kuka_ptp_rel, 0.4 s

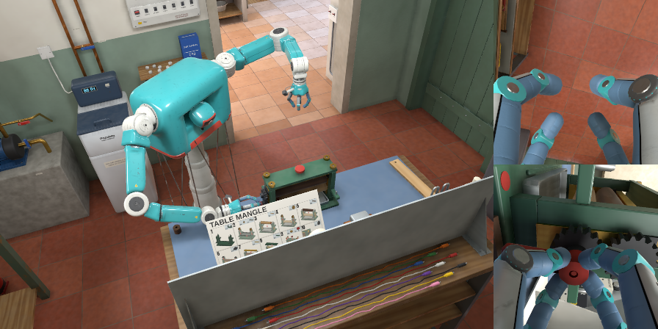R joints 26 47 -56 91 17 16 70, 497 -142 96, 60 80 -8, 55 -33 77, 17, tips 0 -15 122, 12 0 121, 0 15 122, -19 0 123. L joints 68 85 -61 115 -82 89 -108, 395 371 264, 0 1 -100, -90 -44 0, 35, tips 0 24 123, 24 0 123, 0 -25 123, -24 0 123. Torso joints 563. Base. Camera 1164 -958 1292, -48 56 -67, 80 59 -8

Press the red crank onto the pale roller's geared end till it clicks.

R: PTP_REL {A1 0.99, A2 -1.10, A3 -0.34, A4 -1.03, A5 0.01, A6 -0.45, A7 0.13}
R: GRIP(1.6)
R: SET_thumb({thumb_x 0.5, thumb_y -0.5, thumb_z 1.3})
R: SET_index({index_x -5.1, index_y 0.0, index_z -6.1})
R: SET_middle({middle_x 5.0, middle_y -1.0, middle_z -3.1})
R: SET_ring({ring_x -1.1, ring_y 0.0, ring_z 2.2})
L: PTP_REL {A1 -0.05, A2 -0.08, A3 -0.04, A4 -0.30, A5 -0.02, A6 -0.02, A7 -0.25}
L: GRIP(35.7)
